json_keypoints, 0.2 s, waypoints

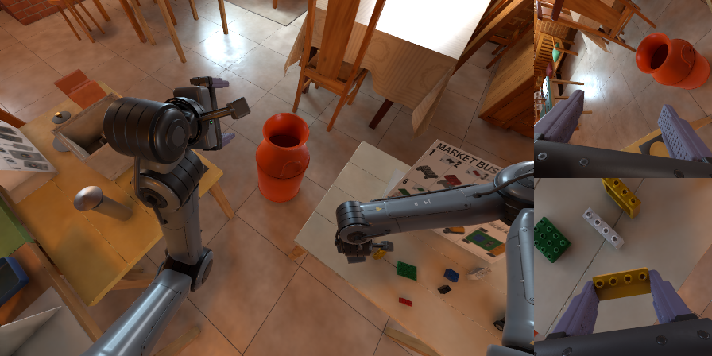R 296 -298 71, 1 -32 -95, -100 -5 0, 63. L 540 73 481, 74 -27 -61, -64 -2 -77, 94. Base. Camera 222 -3 799, 44 -2 -90, -5 -100 0
{"right": {"points": [294.3, -259.1, 184.8, 337.4, -295.5, 71.1, 254.7, -299.8, 71.3]}, "left": {"points": [450.7, 105.6, 554.7, 503.5, 72.1, 437.5, 576.5, 74.9, 525.0]}, "base": [0.0, 0.0, 0.000]}

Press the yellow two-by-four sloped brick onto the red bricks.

{"right": {"points": [276.5, -306.5, 187.8, 310.3, -347.3, 74.1, 237.6, -342.7, 74.2]}, "left": {"points": [450.7, 105.7, 554.8, 503.6, 72.4, 437.5, 576.5, 75.2, 525.1]}, "base": [-0.1, 0.0, 0.000]}
